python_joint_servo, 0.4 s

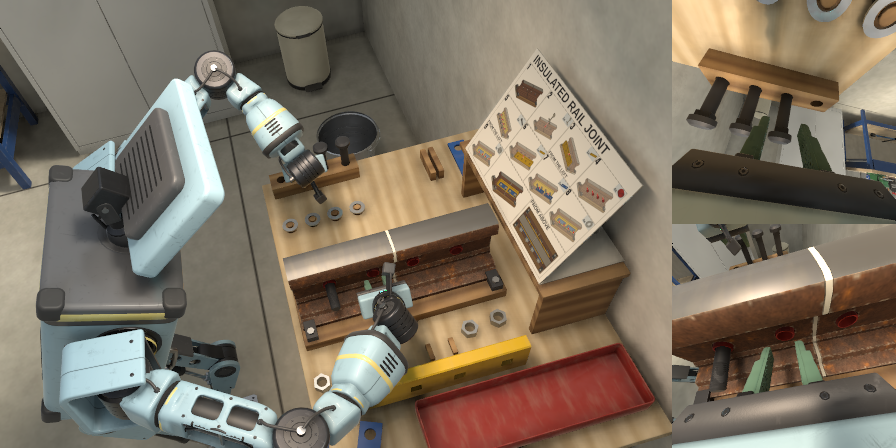R joints 109 36 -95 84 -46 46 -67, 571 -52 127, 0 81 -58, 100 0 0, 31. L joints 141 36 -134 109 -97 98 -23, 475 359 133, -1 70 -72, -100 -2 0, 40. Torso joints 409. Base. Camera 452 -762 1316, 5 61 -79, 97 -23 -12
right.servo_j([1.904, 0.634, -1.654, 1.457, -0.797, 0.810, -1.163])
right.gripper.move(0.031)
left.servo_j([2.467, 0.629, -2.335, 1.901, -1.689, 1.714, -0.396])
left.gripper.move(0.040)
torso.move(0.409)
base.move(0.000, 0.000, 0.000)

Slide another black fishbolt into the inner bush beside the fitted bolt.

right.servo_j([1.905, 0.632, -1.655, 1.456, -0.798, 0.809, -1.162])
left.servo_j([2.455, 0.650, -2.355, 1.902, -1.726, 1.697, -0.407])
